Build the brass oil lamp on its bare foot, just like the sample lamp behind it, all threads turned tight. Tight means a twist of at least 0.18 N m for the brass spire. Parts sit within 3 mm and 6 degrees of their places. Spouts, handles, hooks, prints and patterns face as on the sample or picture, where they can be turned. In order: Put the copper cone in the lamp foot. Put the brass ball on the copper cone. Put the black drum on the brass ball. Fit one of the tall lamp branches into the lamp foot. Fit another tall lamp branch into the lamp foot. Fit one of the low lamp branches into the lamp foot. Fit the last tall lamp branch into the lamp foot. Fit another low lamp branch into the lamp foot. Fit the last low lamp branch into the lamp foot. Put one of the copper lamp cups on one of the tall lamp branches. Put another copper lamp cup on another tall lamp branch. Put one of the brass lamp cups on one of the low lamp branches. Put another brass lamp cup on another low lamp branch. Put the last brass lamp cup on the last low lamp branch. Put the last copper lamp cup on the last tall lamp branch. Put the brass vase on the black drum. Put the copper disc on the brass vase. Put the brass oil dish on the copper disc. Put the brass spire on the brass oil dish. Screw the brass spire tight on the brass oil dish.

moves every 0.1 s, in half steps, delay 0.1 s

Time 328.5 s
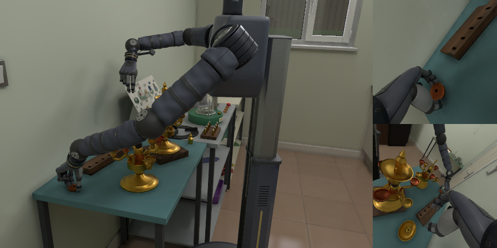C519 R436588621500600500496500400037t515521624i524573625m506573625r490540566l479539560e507528672 L395662516499600500574500433039t515481624i524426626m506427625r490459563l479460557e476579468

L502502500m500509497r500500497l500500498
Lr500500497l500500498
Lr500500497l500500498
L500494500
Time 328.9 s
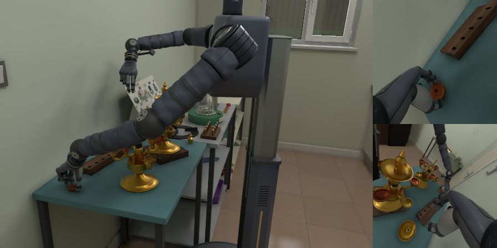C519 R436588621500600500496500400037t515521624i524573625m506573625r490540566l479539560e507528672 L395662516499600499574500433039t515481624i524426625m506427625r490460560l479460554e476579468

L500480500r500499497l500499498
L502460502
L508444504
L520430508500502500500r499499499l500499498
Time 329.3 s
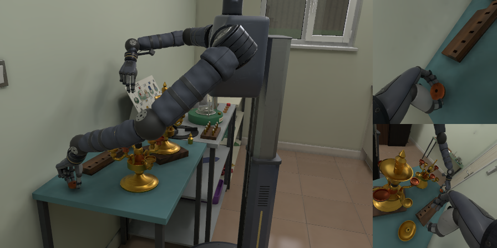C519 R436588621500600500496500400037t515521624i524573625m506573625r490540566l479539560e507528672 L396653517499600499574500433039t515481624i524427625m506427625r490459557l478459552e476577462

L536418516500504498500
L548412521502506498500
L552410521502506500500t502481496r500499499
L556410521500506500500e509478452
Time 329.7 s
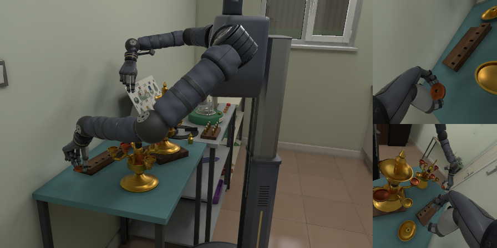C519 R436588621500600500496500400037t515521624i524573625m506573625r490540566l479539560e507528672 L405637520499600500572500430039t515481624i524427625m506427625r490458556l478459551e479575450

L558410521500508498500
L560412519500508498500
L564416519500508498500
L566416519500508498500
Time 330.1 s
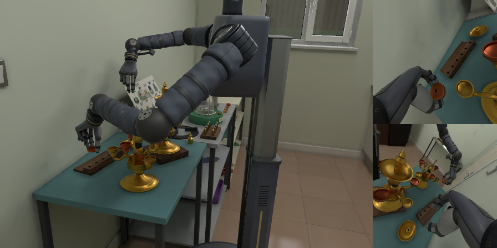C519 R436588621500600500496500400037t515521624i524573625m506573625r490540566l479539560e507528672 L418619524500600499568500427039t515481624i524427625m506427625r490457556l478458551e481570442

L570418519500510498500
L572420517502510498500
L574424515502510498500
L576426515500510498500
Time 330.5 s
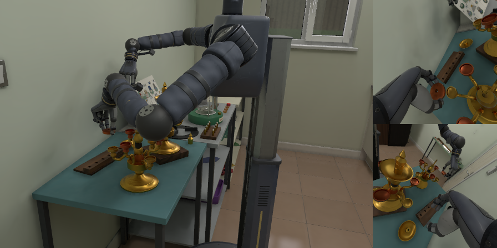C519 R436588621500600500496500400037t515521624i524573625m506573625r490540566l479539560e507528672 L433602528500600500563500422039t515481624i524427625m506427625r490457556l478458551e481566437

L578430515500510498500
L576436513500510498500e490478492
L572444511500510498500
L562460509500510498500
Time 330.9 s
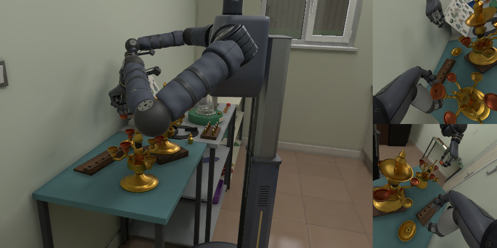C519 R436588621500600500496500400037t515521624i524573625m506573625r490540566l479539560e507528672 L449588530500600500558500418039t515481624i524427625m506427625r490457556l478458551e480562435

L548480505500508498500
L530500502
L514518502
L504520500
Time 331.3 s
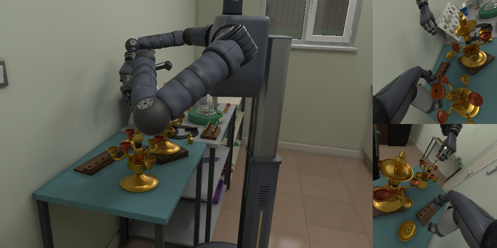C519 R436588621500600500496500400037t515521624i524573625m506573625r490540566l479539560e507528672 L456588531501600500555499416039t515481624i524427625m506427625r490457556l478458551e480563435

hold
L500500500
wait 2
L498500502
L498502502
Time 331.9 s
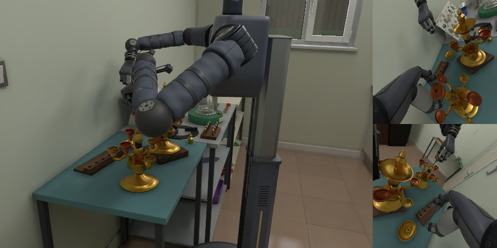C519 R436588621500600500496500400037t515521624i524573625m506573625r490540566l479539560e507528672 L456589531501600500555499416039t515481624i524427625m506428625r490457556l478458551e481564435

L500506502500500498500
L500512500
L500516500
L500522498
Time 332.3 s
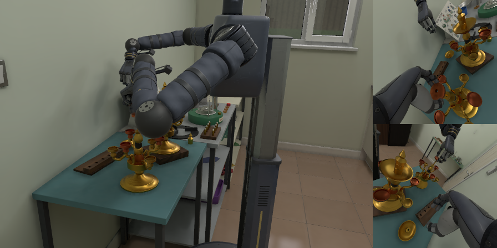C519 R436588621500600500496500400037t515521624i524573625m506573625r490540566l479539560e507528672 L456591531502600500555499416039t515481624i524427625m506428625r490457556l478458551e482565435

L500536500
L500546500
L500546500
L502538500
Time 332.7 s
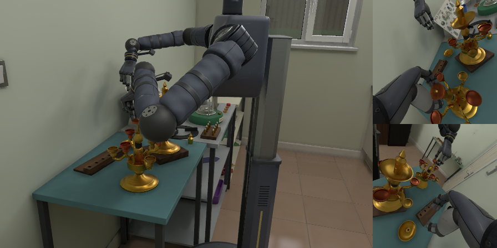C519 R436588621500600500496500400037t515521624i524573625m506573625r490540566l479539560e507528672 L456599531502600500555499416039t515481624i524427625m506428625r490457556l478458551e485568434

L502526500
L500516500
L500508500
hold
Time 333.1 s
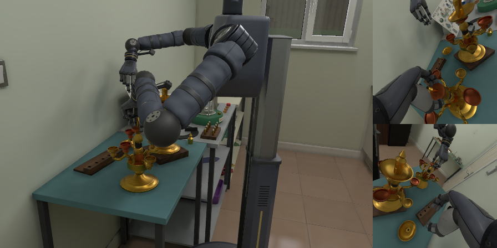C519 R436588621500600500496500400037t515521624i524573625m506573625r490540566l479539560e507528672 L456605531502600500555499416039t515481624i524427625m506428625r490457556l478458551e487570434

hold
R500512500500502500500t500501500i500499500 L500500500t502486498i499508499m500506499
R498530502500504500500 L498498500t501495500i499503500m500502500
R496554504500504500500 L492492494t500501500i500499500m500499500
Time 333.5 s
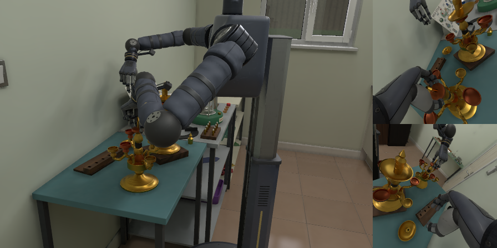C519 R436590621500600500495500400036t515521624i524573625m506573625r490540566l479539560e506528672 L456605531502600500555499416040t516482625i524427626m506428625r490457556l478458551e487570434

R494572506500506500500 L482486488t500502500i500498500m500498500
R492588508500508500500 L468476480t499503500i500497500m500497500
R490596508500508500500 L460474470t499504500i500497500m500495500
R492598506500508500500e480528488 L459478454t499506500i500492500m500492500r500500503l500501504
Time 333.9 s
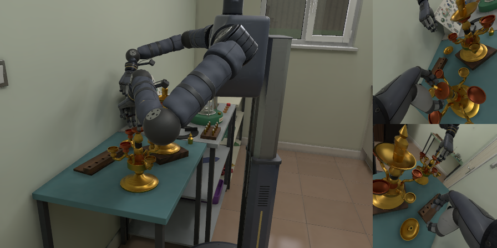C519 R435606623500600500490500400036t515521624i524572625m506573625r490540566l479539560e503534670 L451601528502600500555499416046t516485625i524424626m506425625r490457556l478458551e486566431

R492598508500508500500e474530484 L463484440500500502500m500493500r500501504l500501503
R492598508500508502500e476536482 L463490424r500502507l501502506
R492598506500508502500e478540480 L461494414l500500503
R492596508500508500500 L463494414500500502500r500499503l500500503
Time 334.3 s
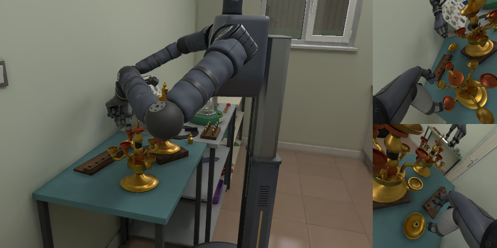C519 R433630625500600499484499401036t515521624i524572625m506573625r490540566l479539560e498542666 L442598512501600500555499416058t515490625i524417626m506417625r490459563l478460557e491559421

R492594508500508500500 L465494422r500500502
R494582506500508502500 L475498442500498502500i499500500r500500502
R496568504 L484498464l501500501
R498550502 L494500482r500501501
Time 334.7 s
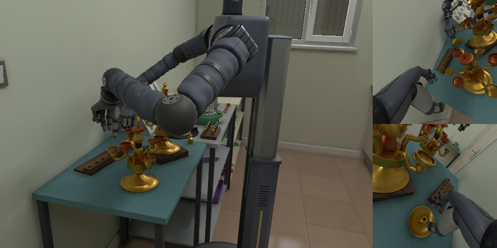C519 R431647626500600499479499402036t515521624i524572625m506573625r490540566l479539560e494552660 L436597499499600500555500417058t515490625i524417626m506417625r490459565l478460558e497554415

R500534500502500500500 Lr500501501
R500516500 Ll500501501
R500506500
hold
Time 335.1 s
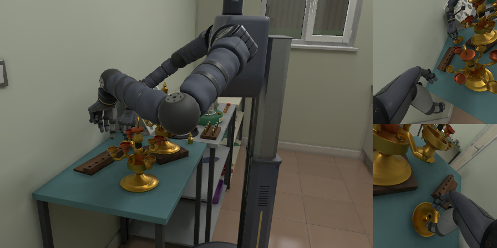C519 R431653626500600500479500402036t515521624i524572625m506573625r490540566l479539560e493555658 L436597498499600500555500417058t515490625i523417626m506417625r490460566l478461559e497554415

hold
R500506500
R498514500
R500520500
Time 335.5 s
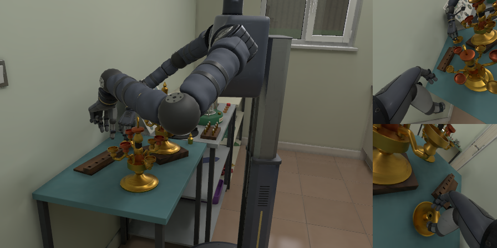C519 R431655626500600500479500402036t515521624i524572625m506573625r490540566l479539560e493557657 L436597498499600500555500417058t515490625i523417626m506417625r490460566l478461559e497554415

R500522500
R500520500
R500516500
hold
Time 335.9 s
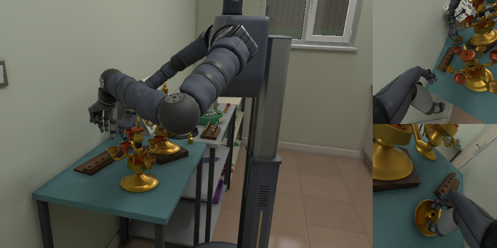C519 R431659626500600500479500402036t515521624i524572625m506573625r490540566l479539560e492560655 L436597498499600500555500417058t515490625i523417626m506417625r490460566l478461559e497554415

hold
hold
R500500500t500505500i500495500m500495500
hold
Rt500505500i500495500m500495500
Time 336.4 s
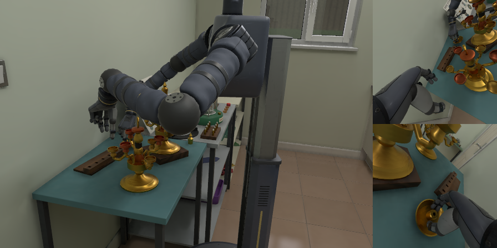C519 R431659626500600500479500402027t515526624i524568625m506568625r490540566l479539560e492560655 L436597498499600500555500417058t515490625i523417626m506417625r490460566l478461559e497554415

Rt500504500i500495500m500495500
Rt500504500i500495500m500495500
Rt500504500i500495500m500495500
Rt500499500i500499500m500495500
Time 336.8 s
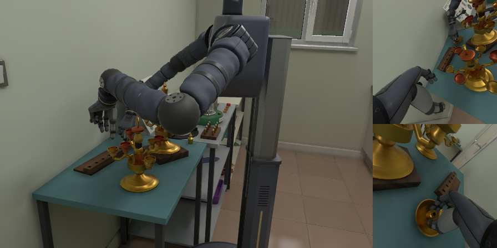C519 R431659626500600500479500402020t515528625i524563626m506563626r490540566l479539560e492560655 L436597498499600500555500417058t515490625i523417626m506417625r490460566l478461559e497554415

Rt500504499i499497499m500498499
Rt501513496i499494498m500496497r500501498l500500498
Rt501516495i499493498m500495497r500500497
Rt501515496r500500497l501500497
Ri499493498m500494498r500500497
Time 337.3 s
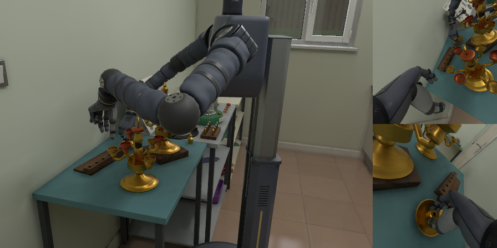C519 R431659626500600500479500402018t515530624i524563625m506563625r490540563l479539557e492560655 L436597498499600500555500417058t515490625i523417626m506417625r490460566l478461559e497554415

Rr500500497l501501497
Rr500500497
hold
R500490500r500501497l500500498e500488506
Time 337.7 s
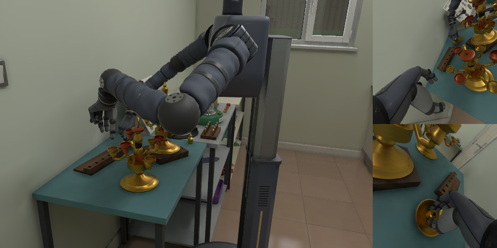C519 R431659626500600500479500402018t515530624i524563625m506563625r490540560l479540554e492560655 L436597498499600500555500417058t515490625i523417626m506417625r490460566l478461559e497554415

R500476500e500478512
R500460494t501514496i498492498r500501498l500500498e504468520
R502446484500496500500t502516495i498491497m500492497r500501498l500501498
R506434466500490500500t502518494i498490496m500491496
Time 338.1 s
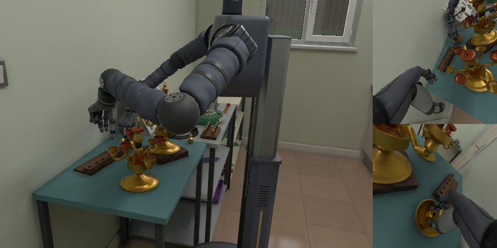C519 R431652625500600500480500402018t515530624i524563626m506563625r490541557l479540552e492554658 L436597498499600500555500417058t515490625i523417626m506417625r490460566l478461559e497554415

R509426446500484500500t502519494i498489496r499501499l500501499
R511424430500480500500r499501499
R513422424500480500500i499490497l500501500
R515422422500480500500e486464504
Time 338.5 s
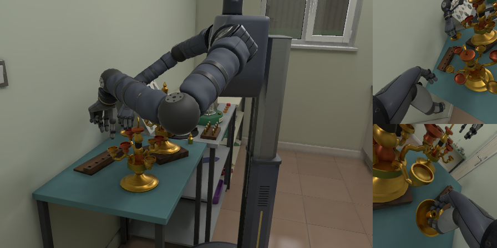C519 R433636611499600500493500400017t515530624i524562625m506562625r490542556l478541551e493546662 L436597498499600500555500417058t515490625i523417626m506417625r490460566l478461559e497554415

R515424422498482498500e482464500
R515426420498482498500
R517426420500482500500
R519428420500484500500
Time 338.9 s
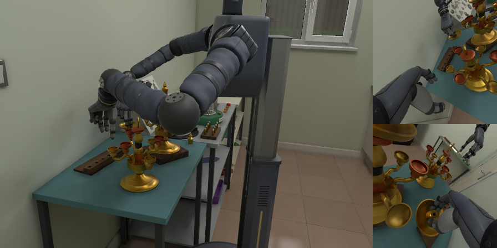C519 R437619592500600500508500400017t515530624i525562625m506562625r490542556l478542551e489539661 L436597498499600500555500417058t515490625i523417626m506417625r490460566l478461559e497554415

R521430418500484500500
R521432416500484500500e468476482
R521434414498486500500e460472474
R523436414498488498500
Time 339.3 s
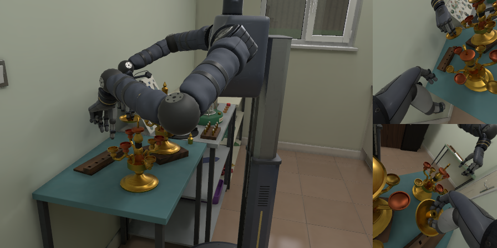C519 R442605574500600500519500402017t515530624i525562625m506562625r490542556l478542551e482534657 L436597498499600500555500417058t515490625i523417626m506417625r490460566l478461559e497554415

R525438412500488498500
R527438412500488500500
R527442410500490500500
R529446410500492500500e455476451
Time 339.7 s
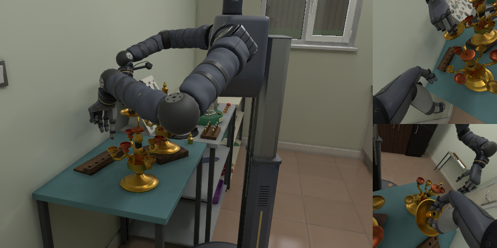C519 R447594558500600500526500403017t515530624i525562625m506562625r490542556l478542551e473530649 L436597498499600500555500417058t515490625i523417626m506417625r490460566l478461559e497554415

R531448410500494500500t503519494r500501500e455474445
R531452412498496500500e459472446
R531456416498498500500e461474440
R527470428500498500500e467480446
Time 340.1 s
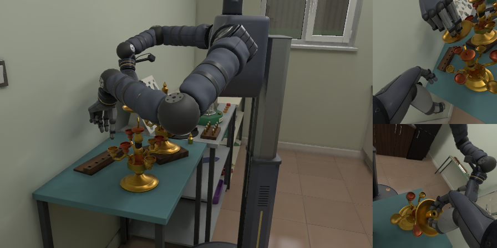C519 R454583537500600500530500404017t516530624i525563625m506562625r490543556l478542551e463524636 L436597498499600500555500417058t515490625i523417626m506417625r490460566l478461559e497554415

R521486446e474490456
R514506468e486500474
R506518486e494508488
R502520498e498514494
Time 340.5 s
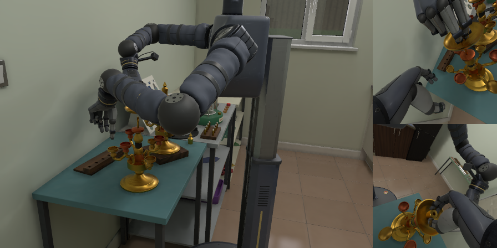C519 R456584530500600501530501405017t516530624i525563625m506562625r490543556l478542551e460524629 L436597498499600500555500417058t515490625i523417626m506417625r490460566l478461559e497554415

Re500510498
R500500502498500500500
hold
hold
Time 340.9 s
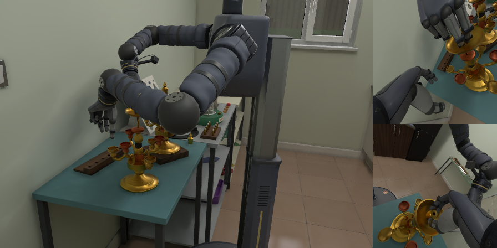C519 R456586531500600500530500405017t516530624i525563625m506562625r490543556l478542551e460525630 L436597498499600500555500417058t515490625i523417626m506417625r490460566l478461559e497554415

R498502500498500498500
R496506502498500494500
R498510504
R500512502
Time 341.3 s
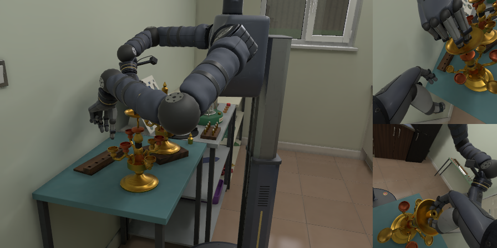C519 R456587531503600499530498405017t516530624i525563625m506562625r490543556l478542551e460527630 L436597498499600500555500417058t515490625i523417626m506417625r490460566l478461559e497554415

R502520500
R502526498e498510494
R502534500e498510494
R500540502
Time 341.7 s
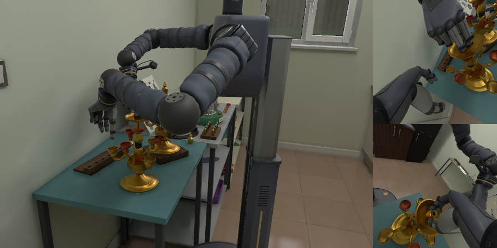C519 R456593531503600499530498405017t516530624i525563625m506562625r490543556l478542551e460530629 L436597498499600500555500417058t515490625i523417626m506417625r490460566l478461559e497554415

R500534500t504519494i497489497
R500520500
R502506500
R502500500
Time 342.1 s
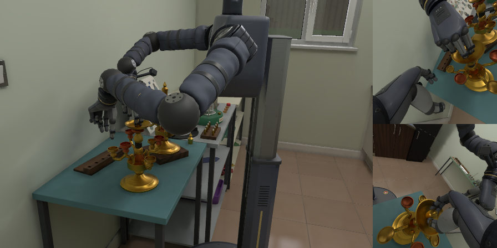C519 R456599531503600499530498405017t517530624i524563626m506562625r490543556l478542551e460533629 L436597498499600500555500417058t515490625i523417626m506417625r490460566l478461559e497554415

hold
hold
R500500500t501514496i498491497m499494498 L492504492500506500500
Rt500505499i499497499m500498499 L482510482500512498500
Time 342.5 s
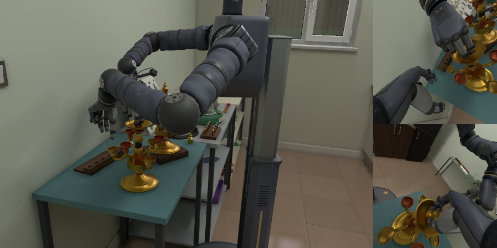C519 R456599531503600499530498405017t517530624i524563626m506562625r490543556l478542551e460533629 L435598497500600500553500415058t515490625i523417626m506417625r490460566l478461559e497554415

R500490500t500499500i500501500m500501500 L466518468500518498500
R500476500t500498500i500502500m501502500 L458524460500522500500
R500460500t500497500i500503500m500503500 L464520464500518500500
R502456504t500497500i500504500m500504500 L476514476500514500500
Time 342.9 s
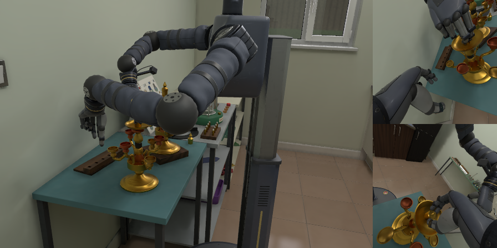C519 R456594531503600499530498405022t517528625i524566626m506564625r490543556l478542551e460530630 L428602490500600500542500409058t515490625i523417626m506417625r490460566l478461559e496554416

R502466522t499495500i500506500m500506500r500498503l501498502 L488506488
R500480544500498502500r500499503l500499503e520484540
R501490560m500503500r500498506l501498506
R501496568500498500500t499499500r500500504
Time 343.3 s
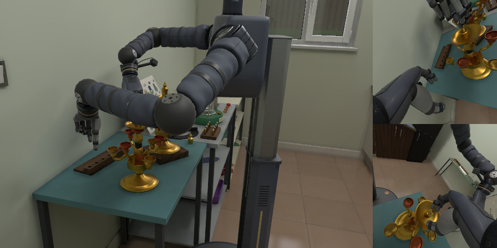C519 R456589539502600499531498405032t516523625i524571626m506570625r490541560l478540555e464527637 L426603488500600500539500408058t515490625i523417626m506417625r490460566l478461559e495554417

R501496580502496500500i500499500r500500502l500500503
R501496590502496502500r500500502l500500502e551494567
R501496588502496502500r500500502e555494567
R501496580r500500502e551498555
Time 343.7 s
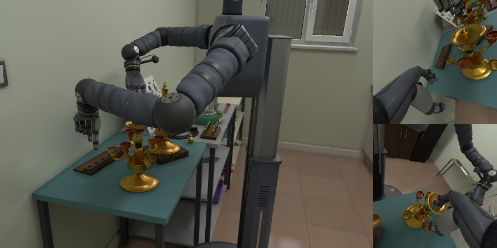C519 R456588559500600500533500406033t515523625i524570626m506571625r490541564l478539559e474527651 L426603489500600500539500408058t515490625i523417626m506417625r490460566l478461559e495554417

R501498558500498500500r500500502l501500501e538496536
R500498536500498500500e524494522
R500500516502498500500r500499501e512500512
Rr500499501e502502502
